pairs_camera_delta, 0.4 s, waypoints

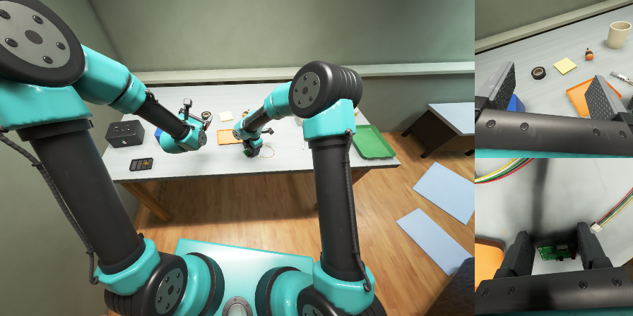R 72 -42 880, 0 60 80, 57 66 -49, 58. L -163 -185 716, 26 -67 69, 90 43 8, 94. Camera 692, 0 -60 -80

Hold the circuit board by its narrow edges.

R: position x=+1 y=+0 z=+0 grip=-4 | L: position x=+0 y=+0 z=+0
